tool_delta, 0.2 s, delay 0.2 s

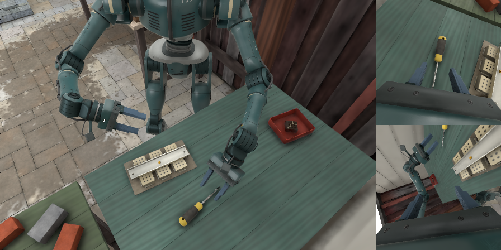R -165 632 464, 90 44 -2, -44 90 2, 80. L 75 765 287, -47 76 -45, -69 1 73, 55. Base. Camera 837, 0 81 59, 100 0 0

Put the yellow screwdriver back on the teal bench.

R500500500500500500500 L529500419500500500515 B500500500
